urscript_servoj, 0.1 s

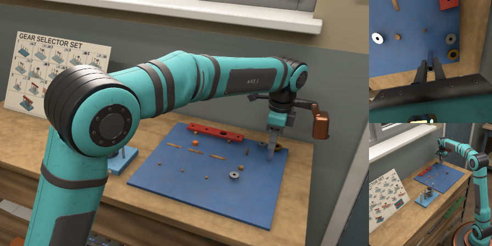R joints 45 17 86 0 78 62, 601 -537 76, 0 0 -100, 96 -29 0, 17. Base. Camera -205 -327 619, 85 6 -52, 9 -100 3
servoj([0.7829, 0.2895, 1.4973, 0.0034, 1.3529, 1.0798])
rq_move(215)
set_base([0.000, 0.000, 0.0000])

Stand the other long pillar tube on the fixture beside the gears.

servoj([0.7830, 0.2815, 1.4491, 0.0033, 1.4084, 1.0799])
rq_move(233)
set_base([0.000, 0.000, 0.0002])
